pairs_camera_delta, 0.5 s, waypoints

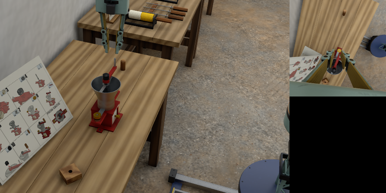R -132 -203 1528, -6 79 61, 99 10 -2, 28. Camera 1078, 6 -79 -61

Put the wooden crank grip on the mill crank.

position x=+9 y=-9 z=+129 rotation rx=-0.1 ry=+2.3 rz=+1.5 grip=+7
